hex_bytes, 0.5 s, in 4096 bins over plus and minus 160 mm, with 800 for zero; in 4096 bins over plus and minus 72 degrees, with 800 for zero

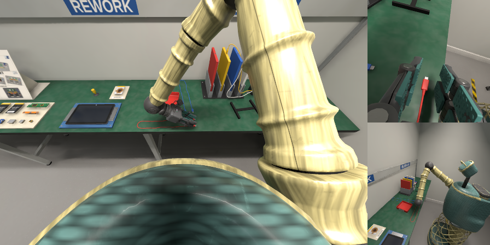R 43 554 410, 81 59 4, 4 1 -100, 32. Base. Camera 608, 0 81 58, 100 0 0

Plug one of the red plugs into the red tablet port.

7E980683A80C8017F8D54800800800
